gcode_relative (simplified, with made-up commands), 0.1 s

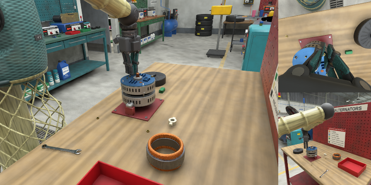R 684 -136 150, 1 0 -100, 73 68 1, 9. Camera 802 -954 424, -10 90 -42, 100 9 -4

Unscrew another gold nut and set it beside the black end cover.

G91 G1 X-0.9 Y-1.9 Z0.1 A-0.2 B0.1 C11.0 S6.5
